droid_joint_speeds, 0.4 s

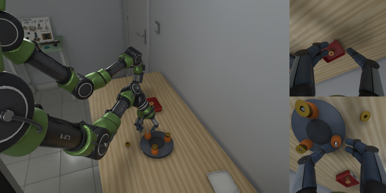R joints -44 30 61 -40 -88 -93, 543 124 80, 0 0 -100, -74 67 0, 37, tips 0 -28 145, 12 27 146, -12 26 146. L joints 19 29 74 -17 -66 -154, 664 448 149, 0 0 -100, 73 68 0, 45, tips 0 32 145, 12 -31 146, -12 -31 147. Torso joints 751. Base. Camera 204 -535 817, 37 73 -58, 89 -46 -2

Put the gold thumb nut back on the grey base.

[-0.19, -0.34, 0.54, 0.03, 0.01, -0.34, 0.69, 0.000, 0.000, 0.000, 0.000, 0.000, 0.000, 0.000, 0.002, 0.000, 0.00, 0.00, -0.01, 0.00, 0.00, 0.00, 0.64, 0.000, 0.000, 0.000, 0.000, 0.000, 0.000, 0.000, 0.000, 0.000, 0.000, 0.000, 0.000, 0.000]
